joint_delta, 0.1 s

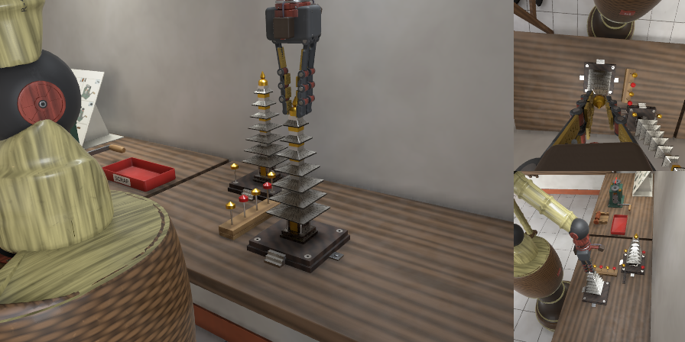R joints 13 -5 31 102 0 52 161, 493 -101 308, 0 0 -100, -10 99 0, 23. Torso joints 253. Base. Camera -257 -604 514, 73 59 -35, 61 -79 -5

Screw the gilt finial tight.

R499501499499499502553510 B500500500
